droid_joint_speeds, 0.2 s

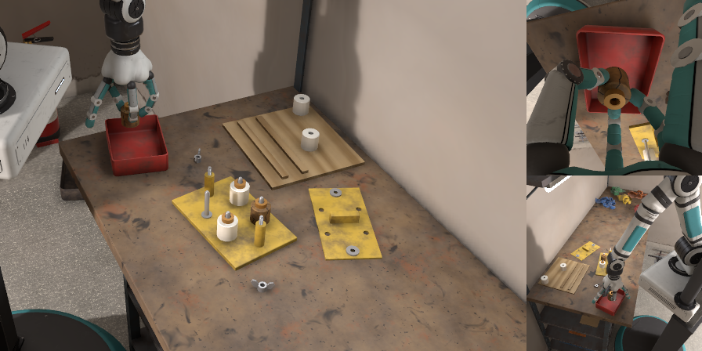R joints -57 21 137 -1 22 89, 253 296 101, 0 0 -100, 86 -52 0, 33, tips 0 -23 146, 100 -33 140, 14 20 146, -15 21 146, -89 -29 145. Torso joints 749. Base. Camera 583 -946 948, -2 78 -62, 100 7 7

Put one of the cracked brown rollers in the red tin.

[-0.09, 0.03, -0.03, -0.05, 0.01, 0.12, 0.88, 0.000, 0.000, 0.000, 0.000, 0.000, 0.000, 0.000, 0.000, 0.000, 0.000, 0.000, 0.000, 0.000, 0.000, 0.000, 0.000, 0.000, 0.000, 0.00]
